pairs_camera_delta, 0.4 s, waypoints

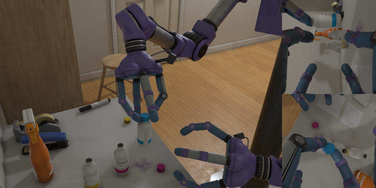R 9 61 756, 12 99 0, -98 12 -18, 18, tips 0 -20 178, 126 0 173, 0 18 178, -116 0 177. L 115 160 719, -95 -13 27, 23 24 94, 92, tips 0 56 179, 55 0 179, 0 -56 179, -56 0 179. Camera 623, -1 -85 -53

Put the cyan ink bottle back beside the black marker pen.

R: position x=-43 y=-31 z=+56 rotation rx=+0.2 ry=+21.6 rz=+13.6 grip=-14 thumb thumb_x=+0 thumb_y=+13 thumb_z=-7 index index_x=+4 index_y=+0 index_z=-3 middle middle_x=+0 middle_y=-20 middle_z=-11 ring ring_x=+0 ring_y=+0 ring_z=+0 | L: position x=+0 y=+0 z=+0 grip=+1 thumb thumb_x=+0 thumb_y=+1 thumb_z=+0 index index_x=+1 index_y=+0 index_z=+0 middle middle_x=+0 middle_y=+0 middle_z=+0 ring ring_x=+0 ring_y=+0 ring_z=+0
